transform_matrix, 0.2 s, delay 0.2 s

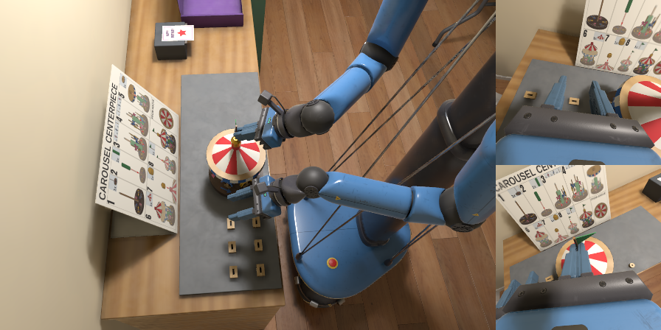R 470 -33 249, 76 -23 -61, -30 -95 -1, 3. L 496 135 162, 82 0 -57, 0 -100 0, 45. Base. Camera 515 499 1090, -6 -46 -88, -100 8 3
right matrix: 0.580 -0.303 0.756 0.470 -0.192 -0.953 -0.235 -0.033 0.792 -0.009 -0.611 0.249; gripper: 0.003
left matrix: 0.571 -0.005 0.821 0.496 -0.006 -1.000 -0.002 0.135 0.821 -0.004 -0.571 0.162; gripper: 0.045
base: 0.000 0.000 0.000

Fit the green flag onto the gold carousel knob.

right matrix: 0.586 -0.304 0.751 0.470 -0.191 -0.953 -0.237 -0.035 0.787 -0.004 -0.617 0.248; gripper: 0.016
left matrix: 0.571 -0.005 0.821 0.497 -0.006 -1.000 -0.002 0.135 0.821 -0.004 -0.571 0.162
